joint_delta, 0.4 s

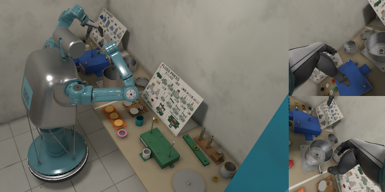R joints 107 31 -31 123 90 -115 45, 442 -125 278, 0 0 -100, 77 64 0, 56, tips 15 11 124, 24 82 125, 6 82 126. L joints 135 46 -57 121 97 -115 74, 441 193 318, -1 0 -100, -100 0 1, 96, tips 15 12 123, 23 -106 124, 6 -106 125. Torso joints 112. Base. Camera -206 -1294 1264, 45 58 -68, 84 -54 10

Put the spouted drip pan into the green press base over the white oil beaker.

R495511484494492522481497t500503500i500499500m501499500 L501499500499500499500500t500500500i500500500m499500500 B500499500
